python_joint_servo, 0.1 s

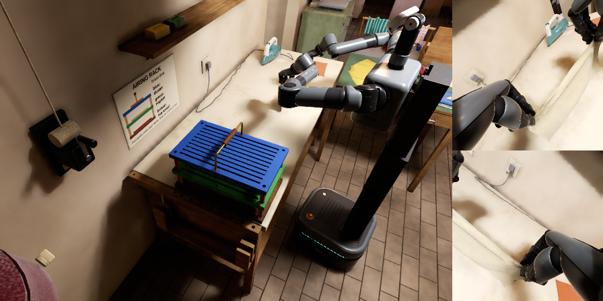R joints 30 92 -40 128 57 -52 53, 550 -296 1020, 1 0 -100, 100 9 1, 0, tips 16 37 124, 24 50 125, 6 49 125, -13 48 121. L joints 76 44 -78 116 45 -74 80, 546 -47 1019, -1 0 -100, -97 25 1, 0, tips 17 -38 125, 24 -50 125, 6 -48 125, -14 -43 56. Torso joints 693. Base. Camera -61 1322 1885, 44 -58 -69, -79 -61 0
right.servo_j([0.529, 1.604, -0.699, 2.226, 0.993, -0.912, 0.921])
right.gripper.move(0.000)
right.move_thumb(0.016, 0.037, 0.124)
right.move_index(0.024, 0.050, 0.125)
right.move_middle(0.006, 0.049, 0.125)
right.move_ring(-0.013, 0.048, 0.121)
left.servo_j([1.322, 0.759, -1.363, 2.021, 0.792, -1.291, 1.397])
left.gripper.move(0.000)
left.move_thumb(0.017, -0.038, 0.125)
left.move_index(0.024, -0.050, 0.125)
left.move_middle(0.006, -0.048, 0.125)
left.move_ring(-0.014, -0.043, 0.056)
torso.move(0.693)
base.move(0.000, 0.000, 0.000)

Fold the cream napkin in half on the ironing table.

right.servo_j([0.517, 1.632, -0.688, 2.247, 1.000, -0.903, 0.931])
right.move_thumb(0.021, 0.068, 0.110)
right.move_index(0.022, 0.032, 0.116)
right.move_middle(0.006, 0.039, 0.120)
left.servo_j([1.323, 0.764, -1.359, 2.042, 0.793, -1.305, 1.407])
left.gripper.move(0.001)
left.move_thumb(0.021, -0.072, 0.110)
left.move_index(0.023, -0.034, 0.118)
left.move_middle(0.006, -0.034, 0.116)
left.move_ring(-0.013, -0.042, 0.056)
